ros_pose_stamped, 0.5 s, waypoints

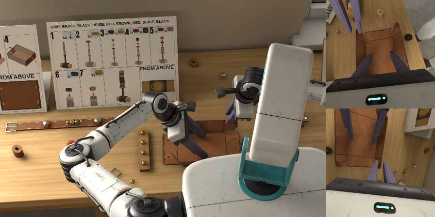R 537 -65 74, 28 13 -95, 96 -12 27, 19. L 480 33 21, -7 -56 -83, -99 11 0, 71. Base. Camera -490 271 1407, 63 -7 -77, -14 -99 -2
right_pose: {position: {x: 0.5374, y: -0.0652, z: 0.0742}, orientation: {x: 0.732, y: 0.664, z: 0.150, w: 0.047}}
right_gripper: {position: 0.0191}
left_pose: {position: {x: 0.4804, y: 0.0328, z: 0.0207}, orientation: {x: 0.636, y: -0.713, z: 0.195, w: 0.221}}
left_gripper: {position: 0.0709}
base: {forward: 0.0000, left: 0.0000, turn_left: 0.000}

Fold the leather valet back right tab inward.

right_pose: {position: {x: 0.5702, y: -0.0882, z: 0.0582}, orientation: {x: 0.721, y: 0.664, z: 0.174, w: 0.096}}
right_gripper: {position: 0.0011}
left_pose: {position: {x: 0.4809, y: 0.0320, z: 0.0146}, orientation: {x: 0.635, y: -0.712, z: 0.198, w: 0.226}}
left_gripper: {position: 0.0823}
